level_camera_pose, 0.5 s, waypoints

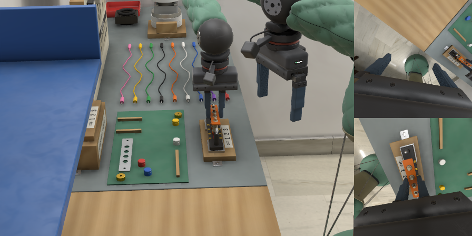R 80 705 1360, 0 100 0, -100 0 -2, 21. L 189 525 1051, 0 100 0, -41 0 91, 110. Camera 790, -1 47 88, 100 2 0
R520676590500600500400500498021 L547631513500600500459500591110

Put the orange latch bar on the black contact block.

R520681590500600500400500498014
